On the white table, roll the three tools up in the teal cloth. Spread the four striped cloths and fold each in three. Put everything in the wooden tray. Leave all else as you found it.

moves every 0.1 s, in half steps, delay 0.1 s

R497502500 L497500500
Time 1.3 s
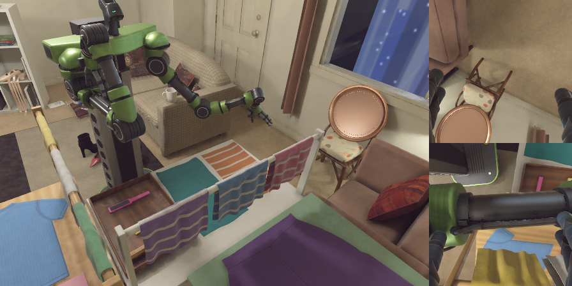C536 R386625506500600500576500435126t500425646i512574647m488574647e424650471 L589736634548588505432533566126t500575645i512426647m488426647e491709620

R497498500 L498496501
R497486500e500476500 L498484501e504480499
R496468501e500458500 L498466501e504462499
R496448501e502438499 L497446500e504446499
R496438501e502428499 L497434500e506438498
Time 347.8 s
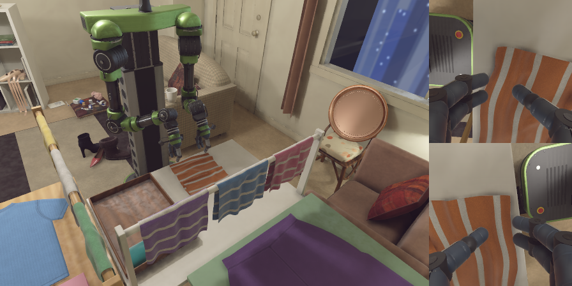C536 R460733530500600500446500584028t500477646i512522647m488522647e374711571 L496733553500600500561500421027t500523646i512478647m488478647e468711645

R503534508 L501534504503500500500
R505542509502500503500 L502544506504500502500
R505544509 L502546506
R503542508504500502500 L501542504502500503500
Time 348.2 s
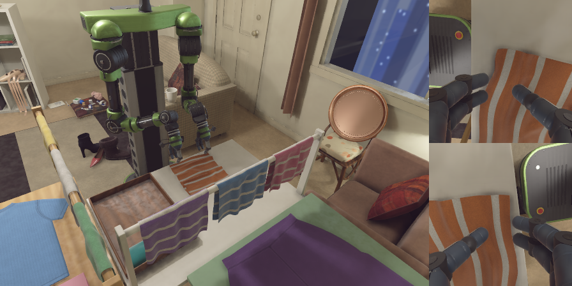C536 R461738531499600501446498584028t500477646i512522647m488522647e374711571 L496738553499600501561502421027t500523646i512478647m488478647e467710647

R502536506 L501536504
R500530503 L500530503501500502500
R500526503 L500526503
R498520501 L498520501
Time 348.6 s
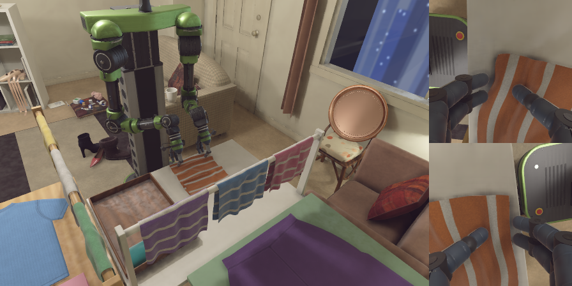C536 R461744532498600503446497584028t500477646i512522647m488522647e373711571 L496744554498600503561503421027t500523646i512478647m488478647e467710648

R498516501 L498516501
hold
R500506500 L500506500
hold
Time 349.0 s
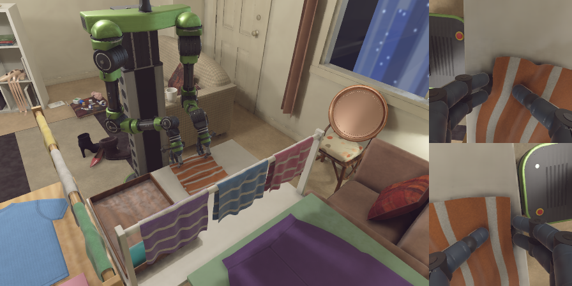C536 R461746532498600502446497584028t500477646i512522647m488522647e373711571 L496746554498600503561503421027t500522646i512478647m488478647e467710648

Lt500501500
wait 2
Rt500505500i500495500m500494500 Lt500496500i500505500m500506499
hold
Rt500505500i500495500m500494500 L498504501t500496500i500505500m500506500
Rt500505500i500495500m500494499 Lt500496500i500505500m500505500
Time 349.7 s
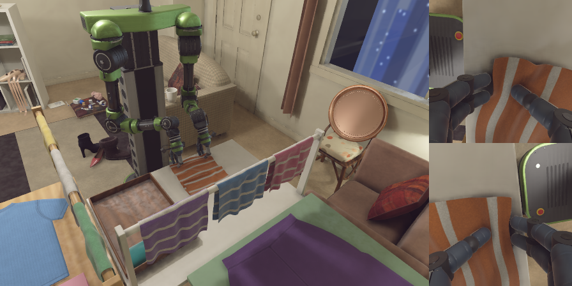C536 R461746532498600502446497584019t500481645i512518647m488517647e373711571 L496746554498600502561503421020t500519645i512482647m488483646e467710648

Rt500504500i500495500m500494499 Lt500496500i500505500m500505500
Rt500504500i500495500m500494500 Lt500496500i500505500m500505500
Rt500504500i500494500m500495500 Lt500496500i500505500m500505500
Rt500504501i500495500m500495500 Lt500496500i500505500m500505500
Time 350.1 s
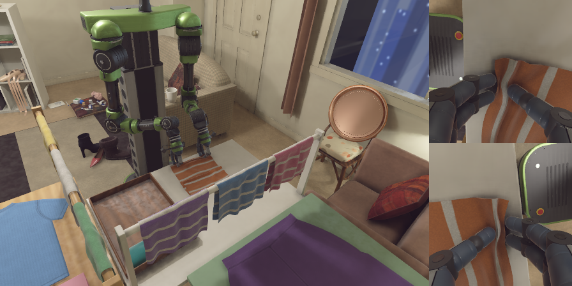C536 R461746532498600503446497584009t500487645i512513647m488511647e373711571 L496746554498600502561503421011t500516645i512487647m488487647e467710648

R498504501t500504501i500494500m500494500 Lt500496500i500505500m500505500
Rt500504501i500494500m500495500 Lt500496500i500505500m500506500
Rt500506500i500493500m500494500 Lt500495500i500506500m500506500
Rt500501499i500492499m500493499 Lt500495500i500506499m500506499
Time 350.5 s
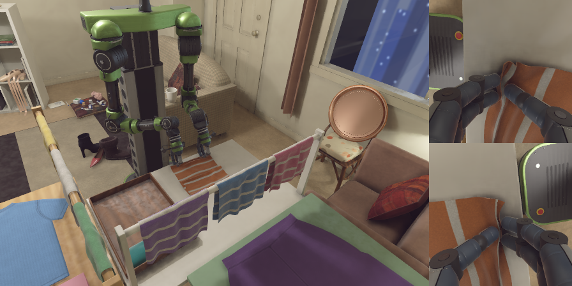C536 R461746532499600502446497584002t500489647i512509648m488507648e373711571 L496746554498600502561503421002t500512645i512493647m488492647e467710648

Rt500504499i500495498m500497499 Lt500497500i500507499m500507499
Rt500513495i500489495m500491496 Lt500495498i500506498m500506498
Rt500521491i500484492m500485493 Lt500486494i500512495m500512495
Rt500525486i500480489m500481490 Lt500479489i500518491m500518491
Lt500477488i500519490m500519490
